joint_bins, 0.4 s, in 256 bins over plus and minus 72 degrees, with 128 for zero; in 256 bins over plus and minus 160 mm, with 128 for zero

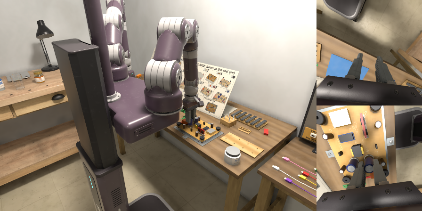R joints -30 41 43 81 0 15 -59, 377 -4 68, -1 0 -100, -100 2 1, 23. L joints 52 40 8 129 -1 4 -33, 241 421 157, -1 -1 -100, -30 95 -1, 34. Torso joints 803. Base. Camera -324 -693 678, 51 72 -47, 80 -60 -5

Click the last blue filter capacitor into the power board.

128 131 128 126 128 127 128 1 128 128 128 128 128 128 128 93 128 128 128 128
